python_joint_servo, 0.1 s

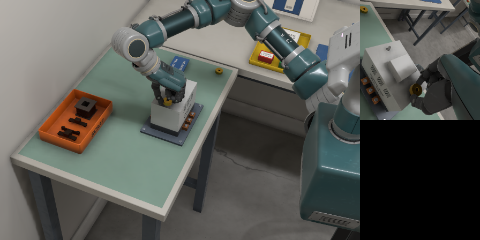R joints 117 33 -114 86 130 -116 -150, 470 -169 124, 1 0 -100, -94 -34 -1, 11, tips 15 27 124, 16 63 124, 6 44 72, -10 40 64, -21 39 58. Torso joints 527. Base. Camera 295 740 977, 11 -70 -71, -97 -22 7
arm.servo_j([2.036, 0.583, -1.993, 1.508, 2.266, -2.018, -2.613])
arm.gripper.move(0.011)
arm.move_thumb(0.015, 0.027, 0.124)
arm.move_index(0.016, 0.063, 0.124)
arm.move_middle(0.006, 0.044, 0.072)
arm.move_ring(-0.010, 0.040, 0.064)
arm.move_little(-0.021, 0.039, 0.058)
torso.move(0.527)
base.move(0.000, 0.000, 0.000)

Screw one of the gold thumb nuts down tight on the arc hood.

arm.servo_j([2.044, 0.595, -2.022, 1.490, 2.323, -1.979, -2.523])
arm.gripper.move(0.000)
arm.move_thumb(0.017, 0.045, 0.119)
arm.move_index(0.017, 0.052, 0.120)
arm.move_middle(0.006, 0.044, 0.070)
arm.move_ring(-0.010, 0.040, 0.061)
arm.move_little(-0.020, 0.039, 0.055)
torso.move(0.529)
